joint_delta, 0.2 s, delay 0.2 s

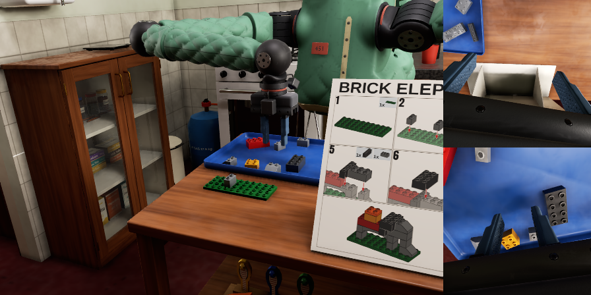R joints 93 26 -95 114 -90 85 -99, 641 52 65, 1 0 -100, -11 99 0, 40. L joints 146 75 -125 119 110 -101 41, 581 468 319, 0 0 -100, 0 100 0, 110. Torso joints 549. Camera 1480 537 400, -74 -58 -34, -60 80 -7

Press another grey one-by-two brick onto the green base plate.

R494489497606487500630500 L498502498502497502500500 T503
